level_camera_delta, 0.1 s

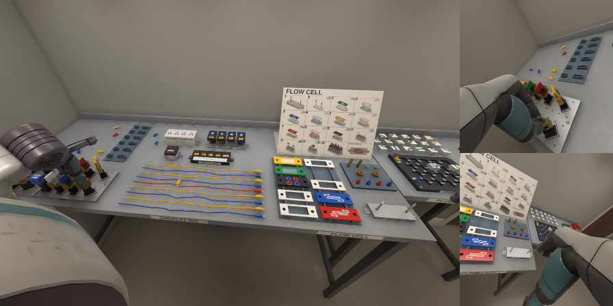R 479 337 184, 0 100 0, 59 0 81, 119, tips 21 -14 152, 30 130 154, 6 130 155. L -521 466 421, -6 100 4, 76 7 -65, 0, tips 21 -44 153, 25 -68 155, 9 -56 79. Base. Head 36 40. Camera 560, 0 64 77, 100 0 0

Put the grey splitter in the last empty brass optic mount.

R500500500t500500500 L500500500t500502500i500498500m500500500 B500500500
